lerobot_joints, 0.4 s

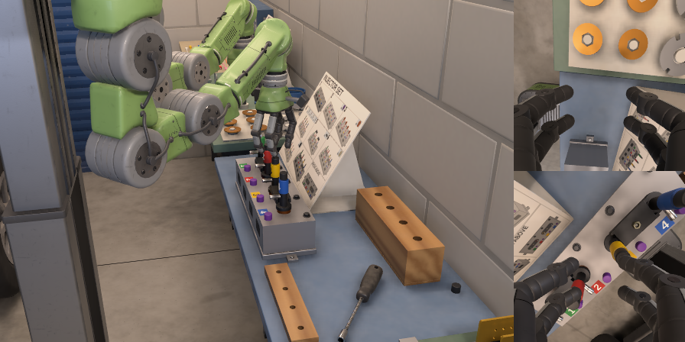R joints -46 -7 91 32 113 155 -66, 391 117 198, 0 -1 -100, -71 -71 1, 41, tips 19 -29 147, 18 28 149, -18 29 146, -18 -29 146. L joints 50 7 71 40 106 164 -120, 390 568 198, 0 0 -100, 100 9 0, 55, tips 18 36 147, 18 -36 146, -18 -36 147, -18 37 146. Torso joints 717. Base. Camera 131 -1096 682, 16 90 -41, 98 -18 -2
{"right_j1.pos": -45.5, "right_j2.pos": -7.1, "right_j3.pos": 90.7, "right_j4.pos": 31.6, "right_j5.pos": 113.1, "right_j6.pos": 155.3, "right_j7.pos": -66.0, "right_grip.pos": 33, "right_thumb_x.pos": 18.7, "right_thumb_y.pos": -28.8, "right_thumb_z.pos": 146.6, "right_index_x.pos": 18.4, "right_index_y.pos": 28.3, "right_index_z.pos": 149.1, "right_middle_x.pos": -18.4, "right_middle_y.pos": 28.7, "right_middle_z.pos": 146.5, "right_ring_x.pos": -18.4, "right_ring_y.pos": -28.9, "right_ring_z.pos": 146.4, "left_j1.pos": 50.3, "left_j2.pos": 7.5, "left_j3.pos": 71.0, "left_j4.pos": 39.8, "left_j5.pos": 105.9, "left_j6.pos": 164.1, "left_j7.pos": -119.5, "left_grip.pos": 44, "left_thumb_x.pos": 18.3, "left_thumb_y.pos": 35.8, "left_thumb_z.pos": 146.8, "left_index_x.pos": 18.4, "left_index_y.pos": -35.6, "left_index_z.pos": 146.5, "left_middle_x.pos": -18.4, "left_middle_y.pos": -36.2, "left_middle_z.pos": 146.7, "left_ring_x.pos": -18.4, "left_ring_y.pos": 36.5, "left_ring_z.pos": 146.5, "t1.pos": 717.5, "forward.pos": 0.0, "left.pos": 0.0, "turn_left.pos": 0.0}

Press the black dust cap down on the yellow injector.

{"right_j1.pos": -45.3, "right_j2.pos": -15.7, "right_j3.pos": 95.6, "right_j4.pos": 37.1, "right_j5.pos": 109.8, "right_j6.pos": 159.4, "right_j7.pos": -69.7, "right_grip.pos": 34, "right_thumb_x.pos": 18.7, "right_thumb_y.pos": -28.5, "right_thumb_z.pos": 146.5, "right_index_x.pos": 18.4, "right_index_y.pos": 29.6, "right_index_z.pos": 147.1, "right_middle_x.pos": -18.4, "right_middle_y.pos": 28.4, "right_middle_z.pos": 146.5, "right_ring_x.pos": -18.4, "right_ring_y.pos": -28.7, "right_ring_z.pos": 146.4, "left_j1.pos": 50.3, "left_j2.pos": 7.4, "left_j3.pos": 71.8, "left_j4.pos": 39.1, "left_j5.pos": 105.6, "left_j6.pos": 164.4, "left_j7.pos": -119.9, "left_grip.pos": 44, "left_thumb_x.pos": 18.3, "left_thumb_y.pos": 35.8, "left_thumb_z.pos": 146.0, "left_index_x.pos": 18.4, "left_index_y.pos": -35.7, "left_index_z.pos": 146.4, "left_middle_x.pos": -18.4, "left_middle_y.pos": -35.9, "left_middle_z.pos": 146.7, "left_ring_x.pos": -18.4, "left_ring_y.pos": 36.2, "left_ring_z.pos": 146.7, "t1.pos": 715.4, "forward.pos": 0.0, "left.pos": 0.0, "turn_left.pos": 0.0}
